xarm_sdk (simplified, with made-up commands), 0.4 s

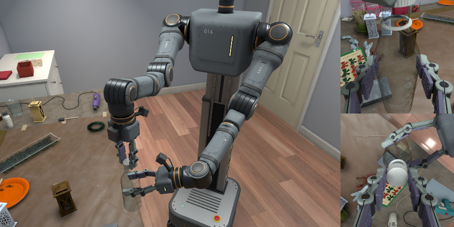R 657 -112 314, 0 -1 -100, 18 98 -1, 30. L 656 -111 211, 33 -91 -26, -94 -35 0, 56. Camera 1093 231 807, -78 -36 -52, -42 91 0
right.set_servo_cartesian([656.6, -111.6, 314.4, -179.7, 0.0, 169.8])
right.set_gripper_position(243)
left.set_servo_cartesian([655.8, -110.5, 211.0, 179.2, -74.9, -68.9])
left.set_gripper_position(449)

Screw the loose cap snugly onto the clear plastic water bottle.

right.set_servo_cartesian([656.3, -111.6, 302.0, -179.7, 0.0, 169.8])
right.set_gripper_position(0)
left.set_servo_cartesian([655.8, -110.3, 211.1, 179.3, -74.9, -69.0])
left.set_gripper_position(425)
